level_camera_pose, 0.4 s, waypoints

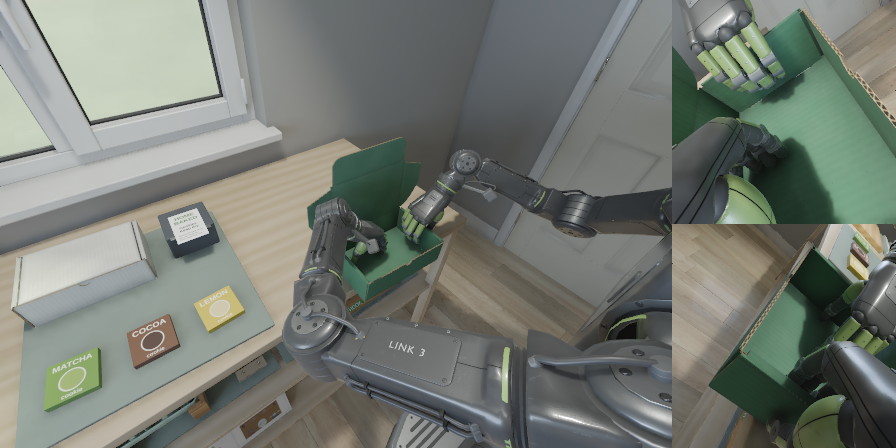R 253 610 613, -1 100 3, -82 1 -57, 11, tips 16 41 122, 20 67 124, 4 67 124, -13 68 121, -27 72 109. L 99 629 548, 2 100 -1, -77 1 -64, 80, tips 14 2 124, 21 -94 125, 4 -93 124, -13 -95 121, -27 -94 107. Base. Camera 1425, 1 68 73, 100 -2 0
R563652403499600503418501443011t500500500i500500500m500500500r500500500l500500500 L525657387502600499423501436080t500500500i500500500m500500500r500500500l500500500 B500500500

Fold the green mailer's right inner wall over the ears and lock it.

R566637406498600504418501443032t499482502i500503501m500503501r500503500l499501500 L525661386503600497423500436079t501498501m499500501l500499500
